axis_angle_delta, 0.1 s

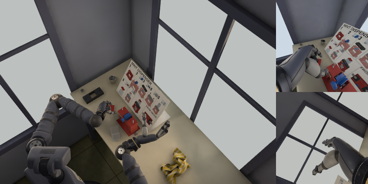R 544 -202 553, 89 39 23, 40 -92 0, 96, tips 15 -12 123, 21 106 124, 4 106 125, -13 107 122, -28 104 102. L 569 160 192, 63 -22 -74, -36 -93 -2, 32, tips 15 -14 124, 15 -79 125, 6 -44 74, -10 -40 66, -22 -39 59. Base. Camera 68 -523 1686, 40 36 -84, 67 -74 0

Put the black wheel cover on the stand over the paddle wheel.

right position: 0.0 -0.1 0.0; rotation: 0.83 -0.46 -0.32 0.1
left position: -0.1 4.7 -0.7; rotation: 0.21 0.75 0.62 3.2; gripper: 3.5; thumb: 0.0 0.1 0.0; index: 0.0 -0.1 0.0; middle: 0.0 0.0 0.0; ring: 0.0 0.0 0.0; little: 0.0 0.0 0.0
base: 0.0 0.0 0.0
